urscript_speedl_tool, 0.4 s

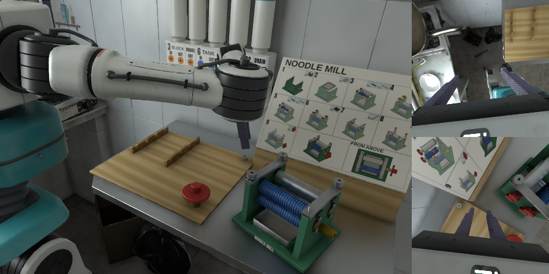R 130 424 772, 24 97 9, -17 13 -98, 38. L -524 172 958, 0 100 0, 87 0 -49, 128. Base. Camera 578, 1 47 88, 100 -2 0

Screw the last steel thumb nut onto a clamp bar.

speedl(in_tool([-0.080, -0.168, 0.131, 0.14, 0.35, -1.06]), a=5) # right
rq_move(180) # right
speedl(in_tool([0.000, 0.000, 0.000, 0.00, 0.00, 0.00]), a=5) # left
rq_move(0) # left
set_base([0.000, 0.000, 0.000])
